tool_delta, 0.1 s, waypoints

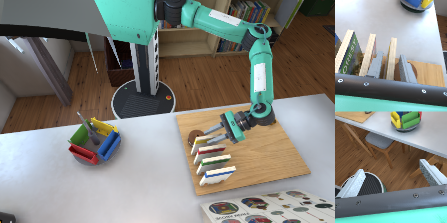R -622 531 775, 68 51 -52, -62 4 -78, 110. L 183 631 343, -79 59 -14, -18 -1 98, 32. Base. Camera 790, 3 80 59, 100 -3 0

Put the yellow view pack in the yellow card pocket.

R500499500500500500500 L498500504499499501500 B500500500
